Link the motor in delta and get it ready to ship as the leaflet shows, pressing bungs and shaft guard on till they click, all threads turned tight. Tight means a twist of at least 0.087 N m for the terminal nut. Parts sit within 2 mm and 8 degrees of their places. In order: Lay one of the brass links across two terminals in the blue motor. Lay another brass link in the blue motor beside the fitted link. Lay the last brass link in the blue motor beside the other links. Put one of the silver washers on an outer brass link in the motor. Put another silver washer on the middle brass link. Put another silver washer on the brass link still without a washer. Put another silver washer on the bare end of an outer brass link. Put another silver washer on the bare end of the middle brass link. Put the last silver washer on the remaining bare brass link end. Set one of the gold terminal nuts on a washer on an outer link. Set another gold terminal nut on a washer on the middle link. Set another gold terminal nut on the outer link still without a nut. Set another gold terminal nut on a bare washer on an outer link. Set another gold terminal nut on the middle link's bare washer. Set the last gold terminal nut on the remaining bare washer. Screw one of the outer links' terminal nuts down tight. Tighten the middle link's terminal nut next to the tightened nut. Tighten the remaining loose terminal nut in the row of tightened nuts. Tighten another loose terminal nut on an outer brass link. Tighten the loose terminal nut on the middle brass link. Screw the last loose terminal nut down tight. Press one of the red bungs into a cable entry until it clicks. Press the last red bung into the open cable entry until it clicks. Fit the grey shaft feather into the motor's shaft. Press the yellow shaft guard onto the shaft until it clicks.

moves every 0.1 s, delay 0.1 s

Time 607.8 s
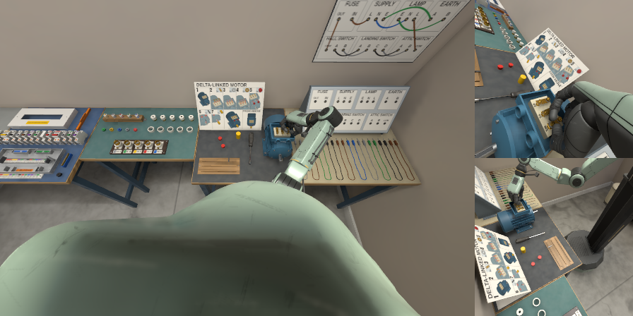C562 R570681389498600505446495584000t515545629i531565631m508553585r487549576e543642295

Rt506503498m500500501r500500501
Rt506503497i496497497
Rt506504497
hold
Rt502499500i499502500
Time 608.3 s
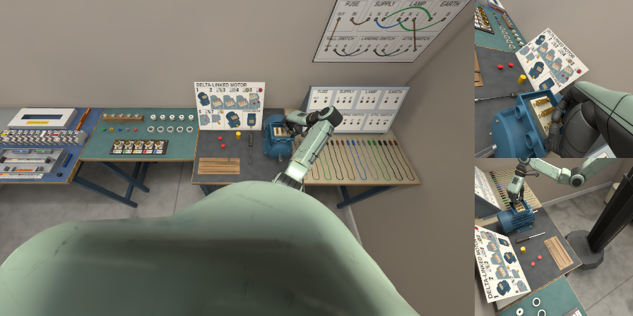C562 R570681389498600505446495584000t522543628i525567631m508553586r486549577e543642295

Rt501496500i499505500
hold
Rt497496500i503503501
Rt493500499i507500500
R500499500t490503500i510497500
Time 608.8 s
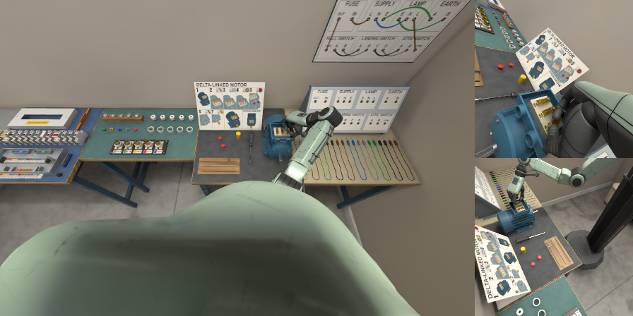C562 R570681389498600505446495584004t521539628i526571631m508553586r486549577e543642295

Rt491505500i508495500
Rt496505500i503495500
Rt501506499i498494499
Rt505507499i496493498
Rt505505499i496495498
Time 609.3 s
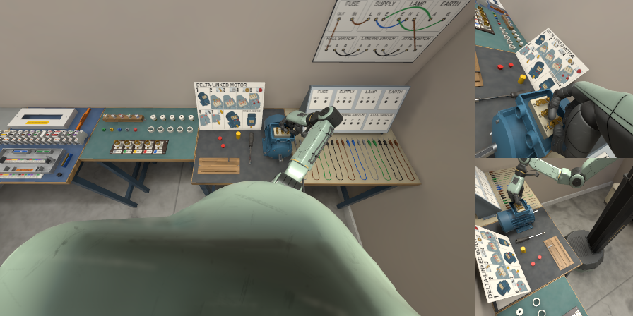C562 R570681389498600505446495584000t513546628i533564630m508553586r486549577e543642295

hold
Rt505503499i497497498
Rt506502499i497497498
Rt506502498i496497497
Rt506503498i496497497
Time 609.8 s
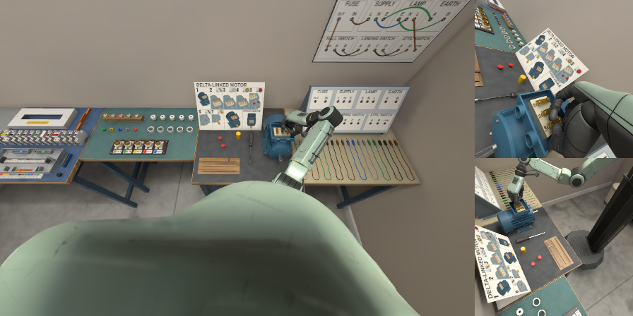C562 R570680389498600505446495584000t516545629i530565632m508553586r486549577e543642295

Rt506503497i496497497
Rt506504498
hold
Rt502499499i499501500
Rt501497499i499503500
